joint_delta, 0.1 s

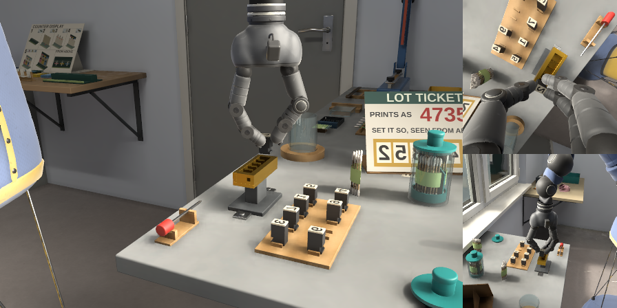R joints 135 3 -124 114 -44 30 10, 609 125 121, 0 0 -100, -99 -16 0, 11, tips 0 -18 176, 15 13 177, -15 18 179. Torso joints 503. Camera 669 -582 311, -16 94 -31, 99 16 -2

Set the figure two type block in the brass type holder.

R498501500501500498500489t500503499i500500500m500494498
